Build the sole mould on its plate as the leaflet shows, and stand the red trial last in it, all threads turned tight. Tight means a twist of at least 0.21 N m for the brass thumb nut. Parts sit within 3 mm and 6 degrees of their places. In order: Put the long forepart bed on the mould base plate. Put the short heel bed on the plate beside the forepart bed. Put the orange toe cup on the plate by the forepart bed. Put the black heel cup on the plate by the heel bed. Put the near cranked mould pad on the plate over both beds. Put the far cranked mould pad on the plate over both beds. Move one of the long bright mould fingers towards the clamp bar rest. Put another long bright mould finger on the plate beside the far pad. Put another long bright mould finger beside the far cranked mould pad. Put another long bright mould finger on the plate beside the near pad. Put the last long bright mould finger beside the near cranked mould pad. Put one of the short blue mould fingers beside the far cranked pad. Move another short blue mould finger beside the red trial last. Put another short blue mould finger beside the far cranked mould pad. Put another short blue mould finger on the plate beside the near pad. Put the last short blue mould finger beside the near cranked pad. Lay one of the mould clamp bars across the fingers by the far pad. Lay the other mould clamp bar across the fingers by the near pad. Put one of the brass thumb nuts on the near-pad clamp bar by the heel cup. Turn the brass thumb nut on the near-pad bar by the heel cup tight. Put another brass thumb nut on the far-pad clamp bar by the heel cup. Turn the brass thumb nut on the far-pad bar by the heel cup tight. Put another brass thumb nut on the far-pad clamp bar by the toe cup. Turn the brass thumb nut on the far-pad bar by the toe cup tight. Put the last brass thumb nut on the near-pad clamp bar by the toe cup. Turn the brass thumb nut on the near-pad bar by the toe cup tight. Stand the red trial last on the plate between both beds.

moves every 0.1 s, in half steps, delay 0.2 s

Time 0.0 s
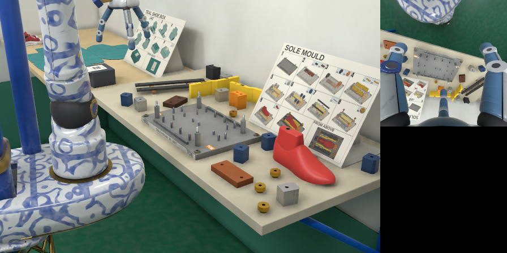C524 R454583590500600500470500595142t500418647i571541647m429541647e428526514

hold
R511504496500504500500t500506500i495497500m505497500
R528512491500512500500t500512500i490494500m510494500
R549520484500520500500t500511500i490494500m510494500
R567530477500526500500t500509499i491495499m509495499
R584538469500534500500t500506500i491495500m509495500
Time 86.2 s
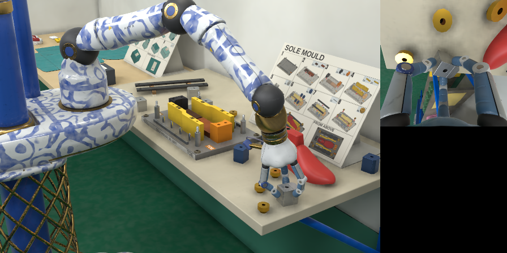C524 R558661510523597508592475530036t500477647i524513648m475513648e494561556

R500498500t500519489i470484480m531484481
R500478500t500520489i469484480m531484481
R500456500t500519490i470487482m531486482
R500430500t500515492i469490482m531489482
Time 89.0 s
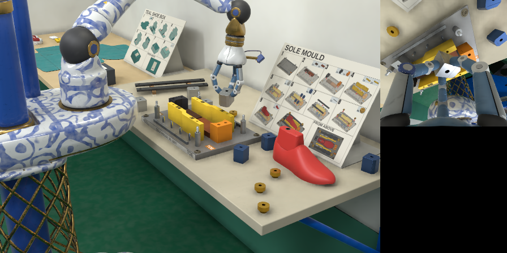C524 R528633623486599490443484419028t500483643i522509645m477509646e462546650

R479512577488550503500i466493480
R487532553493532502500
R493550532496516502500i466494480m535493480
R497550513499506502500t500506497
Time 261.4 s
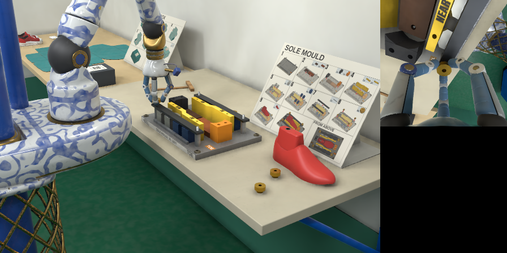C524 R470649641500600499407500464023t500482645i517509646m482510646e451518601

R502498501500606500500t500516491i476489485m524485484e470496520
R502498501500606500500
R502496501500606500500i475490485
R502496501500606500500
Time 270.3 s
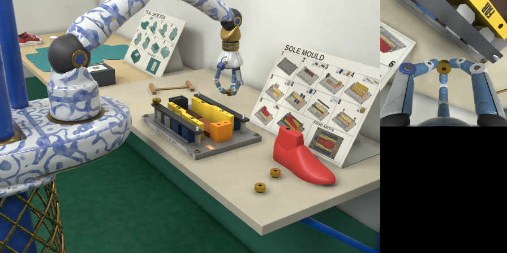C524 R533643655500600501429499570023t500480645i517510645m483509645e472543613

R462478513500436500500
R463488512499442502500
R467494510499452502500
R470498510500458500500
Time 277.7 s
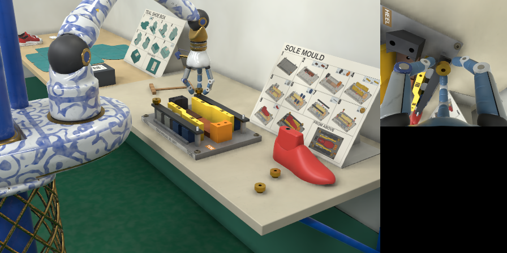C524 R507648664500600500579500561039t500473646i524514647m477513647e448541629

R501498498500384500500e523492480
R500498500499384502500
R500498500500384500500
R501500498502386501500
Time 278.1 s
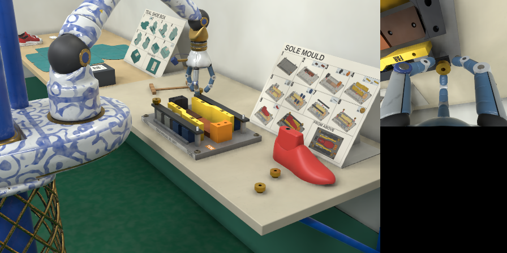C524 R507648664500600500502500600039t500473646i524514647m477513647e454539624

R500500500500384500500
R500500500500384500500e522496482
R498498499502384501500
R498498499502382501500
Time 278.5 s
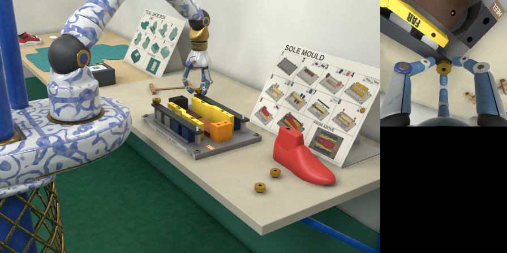C524 R507648664499600499424500565039t500473646i524514647m477513647e460537619

R500500500501386498500t500502500i498499500m503499500
R500500500501384498500t500507500i493496500m507496500
R500498500500392500500t500511500i490494500m511494500e519502482
R501500498500434500500t500511500i490494500m506496500
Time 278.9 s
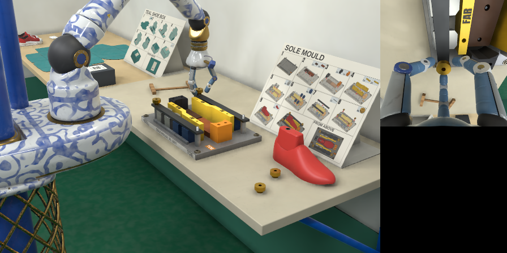C524 R507648664500600499402499480037t500474646i523513647m478513647e466537613

R500500500500478500500t500504500i498499499m500500499
R500500500t500503498i494495496m508496496
Rt500507495i489491492m515492492
Rt500508496
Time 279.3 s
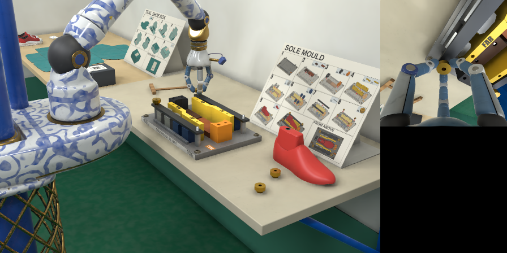C524 R507647664500600499418499442026t500480647i518512648m481511648e467537612

Rt500508496i489491494
R500498500500528500500m513493494
R500500500500574500500t500509496
R500500500500606500500t500510495i486492493m514491492
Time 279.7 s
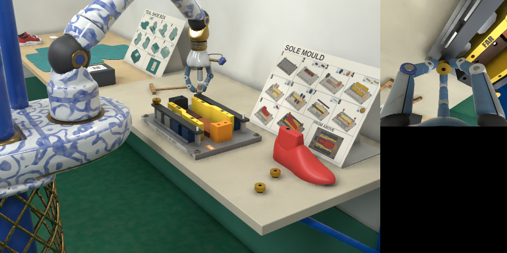C524 R507648664499600499413499450024t500480646i517510646m483510647e466537612

R501498498500614500500t500512495i484491492m515490492
R501500498500616500500i483491491m516489491e472500526
R500500500499616502500
R500498500499618502500
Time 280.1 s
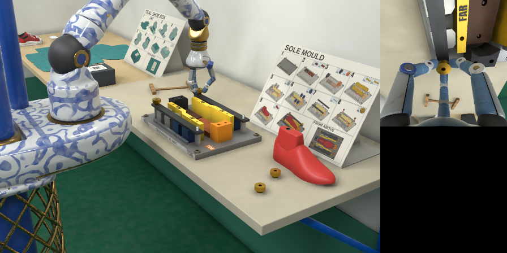C524 R507648664499600500405499532023t500480646i517510646m484510647e461537617

R500498500498618499500
R500500500498616499500
R500500500499616502500e472508524
R498498499499618502500t500513494i484491492m515489491
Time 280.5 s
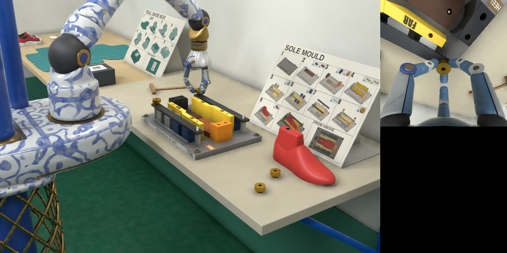C524 R507648664500600500465500594023t500480646i517509646m484510646e456538622

R498498499500618500500
R498500499500616500500
R497500500500618500500e472516526
R499500502500618500500
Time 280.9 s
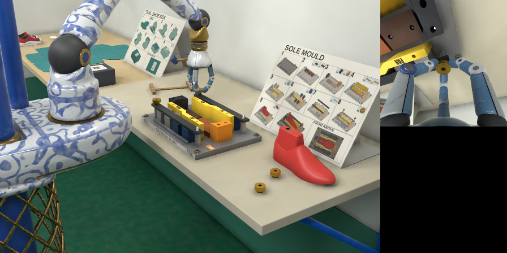C524 R507648664499600500552500586023t500480646i517510646m484510646e451540627

R497500500500618500500
R497500500499616502500
R499500502499616502500e474520523
R499500502500616500500
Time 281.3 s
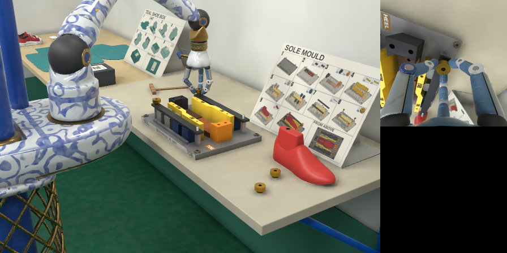C524 R507648663499600500599501513023t500480646i516510646m483510647e445543632

R499500502500618500500
R499500502500618500500
R498500503498616499500e476526522
R498500503498616499500
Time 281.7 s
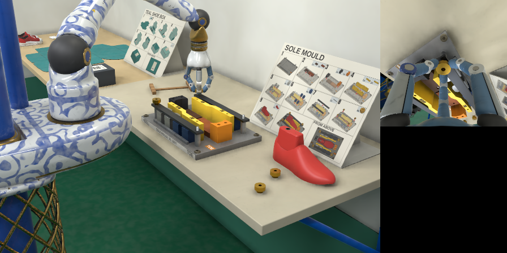C524 R507648663499600500572500430023t500480646i516510646m483510647e440548636

R499500502500616500500i486489492m515488491
R499500502502618501500e484526518
R499500502500616500500
R500500503499588502500t500506497i492494496m508493496
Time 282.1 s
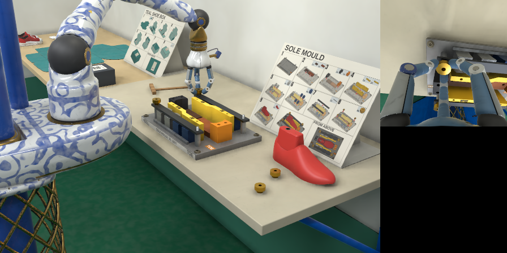C524 R507648663500600500490500401023t500481646i517510647m483510647e436553640

R500500503499542502500t500499500i499500500m500500501
Ri500501500m499500500
Rt500498500i501501500m498500500
Rt500498500m498500499
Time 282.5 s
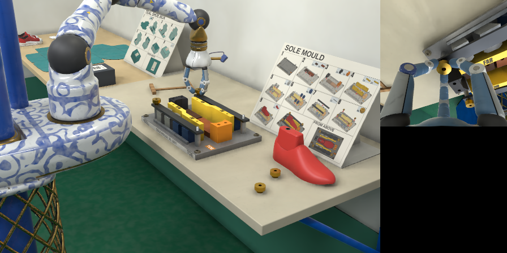C524 R507648664499600499451499413026t500480646i519512647m483512648e435556642

Rt500497500i501500499m498501499
Rt500495500i505502499m494503499
Ri506502499m495502500
Rt500496500
Ri501500500
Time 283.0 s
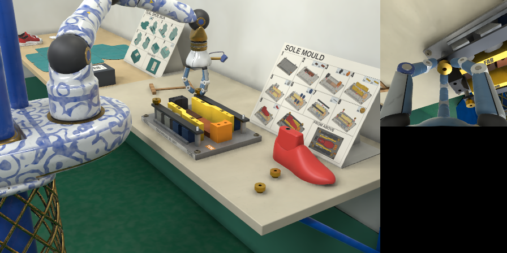C524 R507648664499600499452499413034t500475646i522513646m479513646e435556642

R498500499500474500500
R498500499501426498500t500500501
R501498498501394498500e510478487
R501498498500384500500
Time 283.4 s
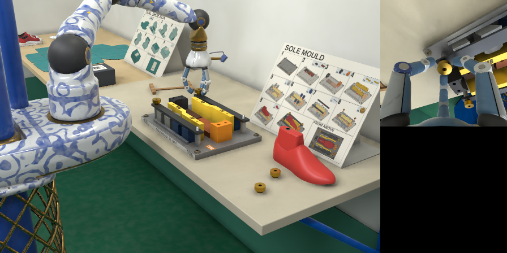C524 R507648664499600499466499406039t500473646i524514646m476514647e435554641

R500500500500382500500
R500498500502382501500e515478484
R500498500500382500500
R500500500500384500500
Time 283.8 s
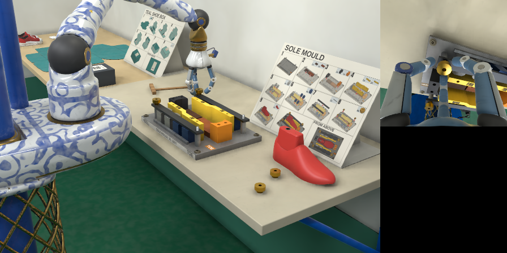C524 R507648664500600500551500414039t500473647i524514646m476514647e439549637

R501498498502386501500
R501498498502384501500
R500498500501382498500e519482482
R500498500500382500500
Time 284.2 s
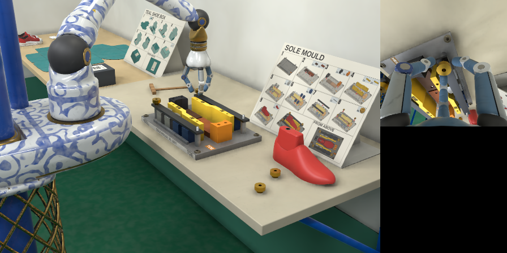C524 R507648664499600500599501486039t500473647i524514646m476514647e444544633

R500500500500382500500
R500500500502384501500
R500498500500384500500e523488480
R500498500500384500500
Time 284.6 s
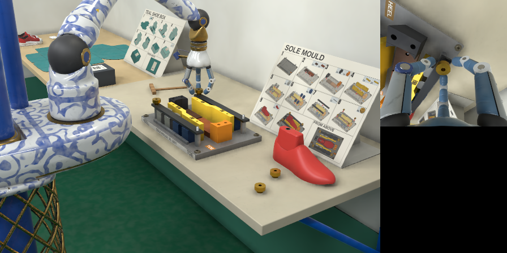C524 R507648664500600500572500569039t500473647i524514646m476514647e449541628

R500500500500382500500
R501500498500382500500
R500498500502384501500e522492479
R500498500502384501500
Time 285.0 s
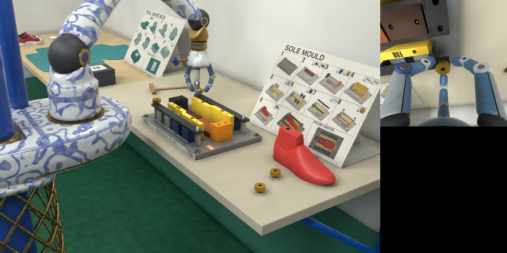C524 R507648664499600500491500600039t500473647i524514646m476514647e455538623

R500500500500384500500
R500500500501384498500
R498498499501382498500
R500498497500382500500e523498480
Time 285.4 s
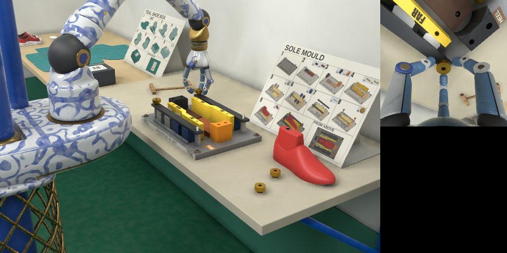C524 R507648664499600499417500556039t500473647i524514646m476514647e460537618

R501500498500384500500t500506500i496498500m505497500
R500500500502384501500t500512500i491495500m510494500
R500498500502410501500t500512500i490494501m511494500
R500498500500456500500t500506499i491495500m505497499
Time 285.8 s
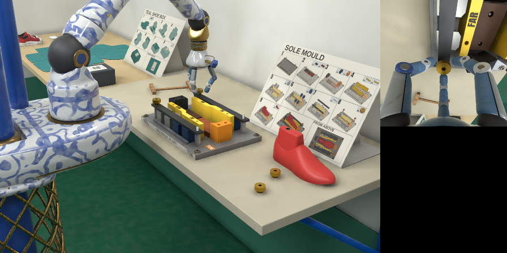C524 R507648664500600499405499470034t500476647i522513646m478513647e466537613

Ri497498498m505498498
Rt500509495i491495494m511494494
Rt500514493i485492491m517491491
R498500499500528500500t500515493i484491491m518491490
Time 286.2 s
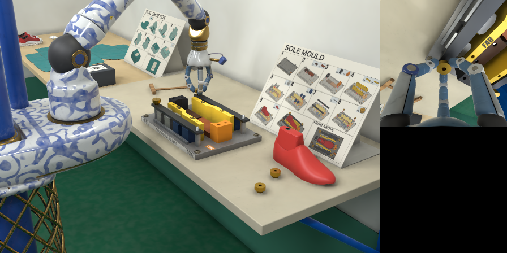C524 R507648664499600499418499442025t500480648i518510648m482510648e467537612

R498500499500576500500
R498500499500606500500i484493491m517490490e472498524
R498498499500618500500m516489491
R499498502500618500500
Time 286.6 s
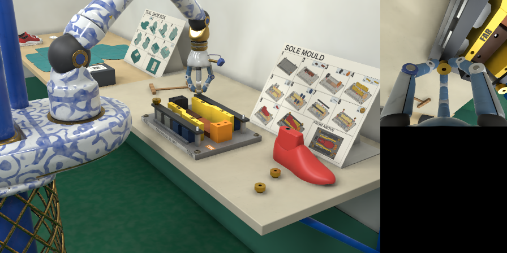C524 R507648664499600500403499476023t500482647i518509646m483511647e464537615

R499498502499618502500
R499498502499616502500
R499498502500616500500e469504527
R499498502498618499500i483495492m515489491
